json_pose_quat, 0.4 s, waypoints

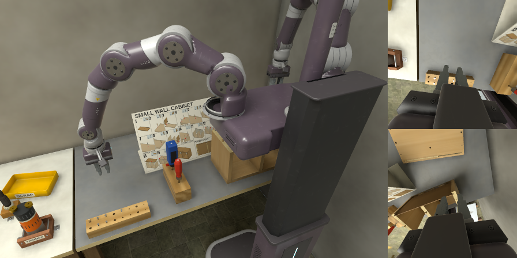R 381 -269 1123, -1 0 -100, -20 -98 0, 26. L 270 596 982, 13 -1 -99, 1 -100 1, 20. Base. Camera -510 503 1659, 77 -29 -57, -36 -93 -2
{"right": {"position": [0.381, -0.269, 1.123], "rotation": [0.001, -0.995, 0.100, 0.003], "gripper": 0.026}, "left": {"position": [0.270, 0.596, 0.982], "rotation": [0.003, 0.998, 0.004, 0.064], "gripper": 0.020}, "base": [0.000, 0.000, 0.000]}

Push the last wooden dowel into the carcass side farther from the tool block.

{"left": {"position": [0.161, 0.688, 0.904], "rotation": [-0.001, 0.997, 0.005, 0.075]}}
